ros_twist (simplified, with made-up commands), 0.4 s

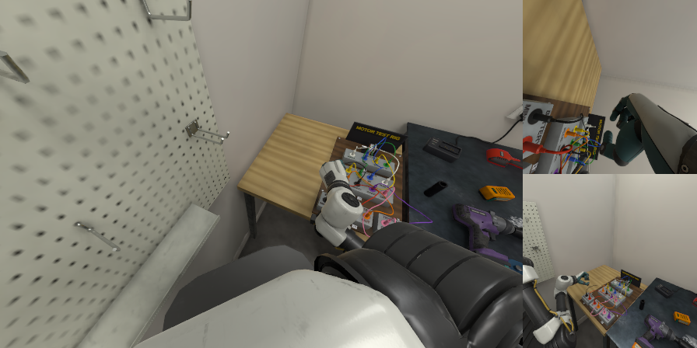R 294 -422 169, 18 -83 -53, 98 14 11, 10, tips 17 29 106, 17 65 108, 6 44 74, -10 40 66, -21 39 60. Base. Head -22 53. Camera 59 -32 666, 55 -22 -81, -37 -93 0

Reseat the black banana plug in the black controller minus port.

twist: {linear: {x: 0.001, y: 0.001, z: 0.000}, angular: {x: 0.00, y: 0.00, z: 0.00}}
gripper: {position: 0.010}
thumb: {thumb_x: 0.000, thumb_y: 0.000, thumb_z: 0.000}
index: {index_x: 0.000, index_y: 0.000, index_z: 0.000}
middle: {middle_x: 0.000, middle_y: 0.000, middle_z: 0.000}
ring: {ring_x: 0.000, ring_y: 0.000, ring_z: 0.000}
little: {little_x: 0.000, little_y: 0.000, little_z: 0.000}
cmd_vel: {linear: {x: 0.050, y: -0.054}, angular: {z: -0.218}}
head: {pan: 0.00, tilt: 0.00}
